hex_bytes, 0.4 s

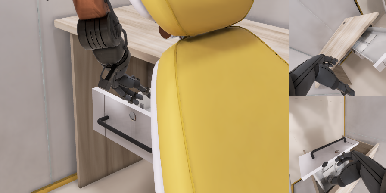R 1 440 1004, 77 63 11, -50 49 72, 41, tips 12 14 104, 20 70 105, 5 65 105, -8 34 55. L -206 261 1251, 0 100 0, -74 0 -67, 81, tips 13 10 103, 18 -89 104, 3 -89 105, -11 -90 102. Camera 612, 0 40 92, 100 -1 0

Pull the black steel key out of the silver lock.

96371C58C80080080081C800800800800800800800800800800800800802801800800800801000800800800800800800800800800800800800
